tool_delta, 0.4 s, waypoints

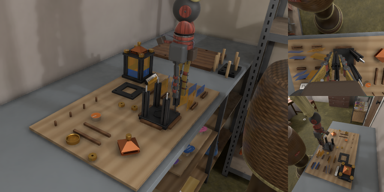R 138 426 783, 2 100 0, -55 1 -84, 18. Camera 546, 2 50 87, 100 -5 0

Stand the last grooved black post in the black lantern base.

R499500500500500500513
